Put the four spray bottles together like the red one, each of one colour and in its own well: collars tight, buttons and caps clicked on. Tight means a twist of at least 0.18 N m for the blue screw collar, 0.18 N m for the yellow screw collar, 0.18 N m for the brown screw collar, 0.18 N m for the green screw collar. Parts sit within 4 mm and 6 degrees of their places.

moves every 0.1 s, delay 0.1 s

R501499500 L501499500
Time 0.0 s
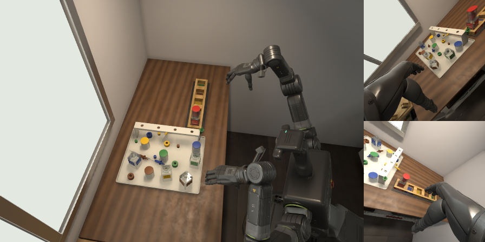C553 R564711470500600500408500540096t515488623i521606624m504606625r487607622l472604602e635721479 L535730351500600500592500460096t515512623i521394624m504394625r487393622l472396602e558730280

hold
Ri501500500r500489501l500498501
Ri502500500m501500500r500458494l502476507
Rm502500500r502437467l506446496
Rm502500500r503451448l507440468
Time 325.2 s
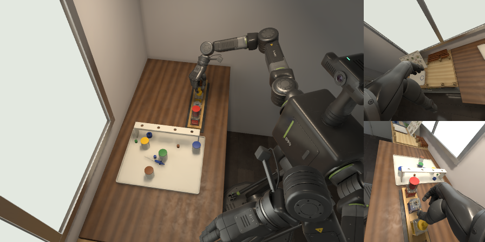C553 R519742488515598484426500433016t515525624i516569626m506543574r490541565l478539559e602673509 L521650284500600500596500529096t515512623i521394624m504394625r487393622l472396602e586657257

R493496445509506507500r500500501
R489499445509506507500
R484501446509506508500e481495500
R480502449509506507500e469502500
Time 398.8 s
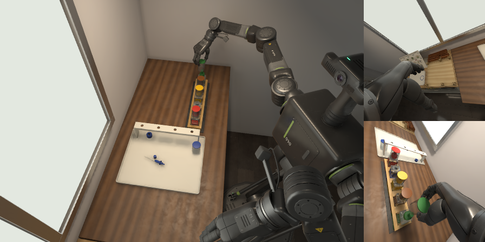C553 R523736545499600500420500440036t515520624i523572625m506571625r490543556l478542551e595675509 L520650285500600500596500529096t515512623i521394624m504394625r487393622l472396602e586657257

R505520505500501499500
R501517500e496511501
R499511499
R499504499
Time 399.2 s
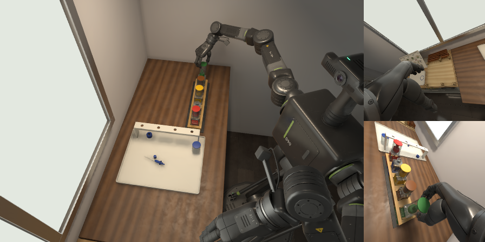C553 R524743546500600500419500441037t515520624i523573625m506572625r490543556l478542551e593678509 L520650285500600500596500529096t515512623i521394624m504394625r487393622l472396602e586657257

hold
hold
R500499498
hold
R500500499t503527493i498486497m500487495
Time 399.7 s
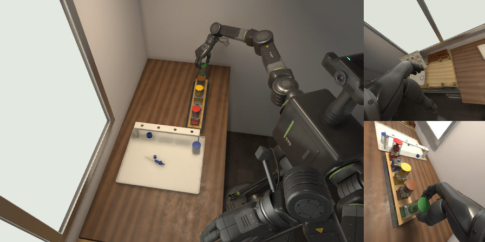C553 R525744546500600500419500441037t515520624i524573625m506572625r490543556l478542551e593679509 L520650285500600500596500529096t515512623i521394624m504394625r487393622l472396602e586657257

R499501498t503531491i498484496m500485494
R499502498t503532490i498483496m500484494
R499503498m500485495
R500504499
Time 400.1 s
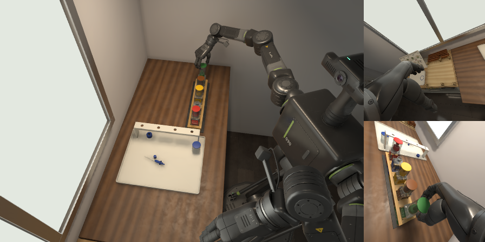C553 R524745546500600500419500441037t515520624i523572625m506571625r490543556l478542551e593679509 L520650285500600500596500529096t515512623i521394624m504394625r487393622l472396602e586657257

R500504498
R500504498e499506501
R500504499e498507501
R500504499e498506501
